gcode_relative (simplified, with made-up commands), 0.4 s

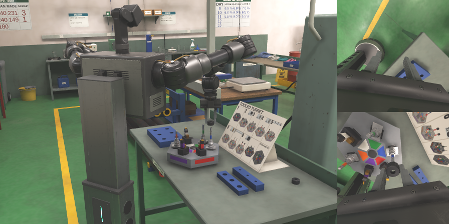R 416 -286 219, -11 -6 -99, 40 -92 1, 34. L 469 400 232, 0 0 -100, 96 -27 0, 58. Base. Camera -1162 -922 751, 84 48 -27, 49 -87 -2

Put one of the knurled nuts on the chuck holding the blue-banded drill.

T1 G91 G1 X-1.2 Y-3.0 Z-8.3 A0.3 B0.4 C0.0 S24.5
